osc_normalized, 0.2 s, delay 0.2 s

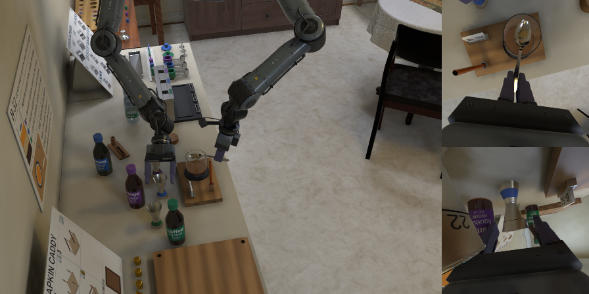R 569 -7 79, 85 18 -50, -20 98 1, 74. L 440 171 107, 0 -26 -96, -100 1 0, 11. Base. Camera 1778 505 1251, -76 -19 -62, -22 98 -3

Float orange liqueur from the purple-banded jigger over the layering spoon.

[-0.011, -0.003, 0.013, 0.000, 0.000, 0.000, -0.57, 0.000, 0.000, 0.000, 0.000, 0.000, 0.000, 1.00, 0.000, 0.000, 0.000]
